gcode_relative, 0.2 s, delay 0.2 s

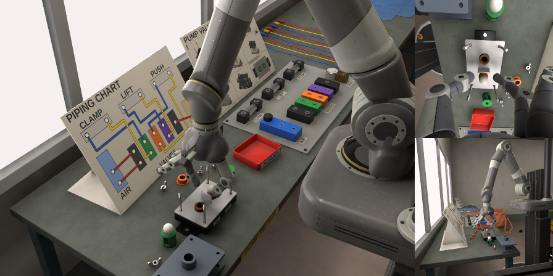R 426 41 877, 0 0 -100, 100 -10 0, 41, tips 0 -33 176, 30 123 159, 0 31 178, -30 125 157. Camera 7 796 1671, 39 -70 -60, -88 -48 0

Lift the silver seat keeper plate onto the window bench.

G91 G1 X0.1 Y-0.3 Z-4.2 A0.0 B0.0 C0.0 S40.8
